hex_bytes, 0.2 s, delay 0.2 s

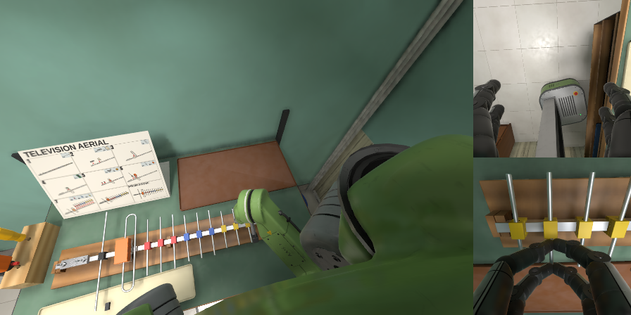R 34 677 219, -4 97 24, -98 1 -22, 0, tips 18 -3 145, 18 7 146, -18 6 147, -18 -5 147. L -484 625 -311, 0 100 0, -15 0 99, 126, tips 18 74 147, 18 -74 147, -18 -74 147, -18 74 147. Base. Head -25 55. Camera 760, 0 82 57, 100 0 0

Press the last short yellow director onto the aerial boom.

80E80083A800800800FFF80080C7FE8007F47F28007F27FA80080E7FB800800800800800800000800800800800800800800800800800800800800800800800800
